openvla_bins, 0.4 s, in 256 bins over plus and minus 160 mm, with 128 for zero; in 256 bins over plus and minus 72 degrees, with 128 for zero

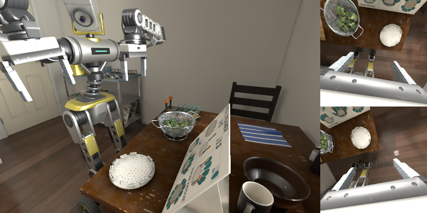R -298 -52 405, 15 88 45, -43 46 -77, 110. L -105 -131 623, -1 93 37, -49 31 -81, 110. Base. Camera 484, 1 -93 -37

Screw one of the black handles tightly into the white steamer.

168 188 149 135 123 100 255 128 128 128 128 128 128 255 128 128 128
